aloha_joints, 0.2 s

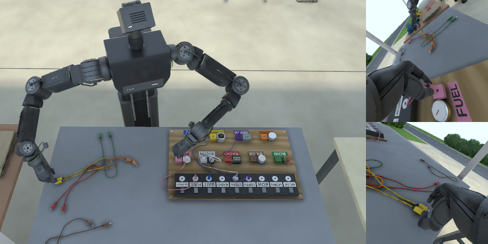R joints -46 55 29 88 109 -49 -46, 297 -501 37, -5 32 -95, 99 17 0, 12, tips 14 22 90, 14 57 91, 5 37 62, -8 34 56, -18 32 50. L joints 49 53 -80 116 78 -47 -32, 370 99 74, -3 1 -100, -7 100 1, 2, tips 11 -29 105, 15 -48 106, 6 -38 53, -9 -35 47, -18 -35 43. Torso joints 811. Base. Camera 1162 -169 1436, -57 21 -79, 31 95 3
[0.854, 0.927, -1.398, 2.016, 1.358, -0.829, -0.551, 0.02, 0.011, -0.029, 0.105, 0.015, -0.048, 0.106, 0.006, -0.038, 0.053, -0.009, -0.035, 0.047, -0.018, -0.035, 0.043, -0.805, 0.964, 0.507, 1.531, 1.900, -0.860, -0.812, 0.15, 0.014, 0.022, 0.090, 0.014, 0.057, 0.091, 0.005, 0.037, 0.062, -0.008, 0.034, 0.056, -0.018, 0.032, 0.050, 0.811, 0.000, 0.000, 0.000]

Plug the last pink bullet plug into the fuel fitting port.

[0.837, 0.917, -1.404, 1.992, 1.351, -0.813, -0.569, 0.00, 0.014, -0.043, 0.100, 0.016, -0.034, 0.101, 0.006, -0.038, 0.053, -0.009, -0.036, 0.047, -0.018, -0.035, 0.043, -0.806, 0.964, 0.507, 1.532, 1.899, -0.859, -0.810, 0.15, 0.014, 0.022, 0.090, 0.014, 0.056, 0.091, 0.005, 0.037, 0.061, -0.009, 0.034, 0.056, -0.018, 0.032, 0.049, 0.811, 0.000, 0.000, 0.000]
